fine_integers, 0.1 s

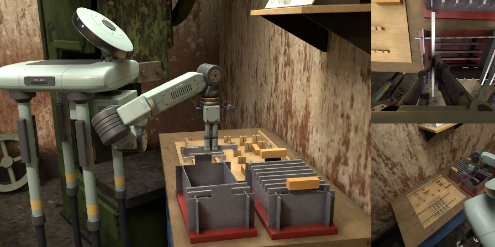R 561 -120 202, 0 1 -100, 35 -94 -1, 5. Base. Camera 775 -1408 630, -22 94 -26, 98 22 -3
56070,-12009,20228,-30804,-5529,-8,537,0,0,0

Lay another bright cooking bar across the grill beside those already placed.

57449,-17613,20228,-30887,-5526,-44,1,-16,-20,0
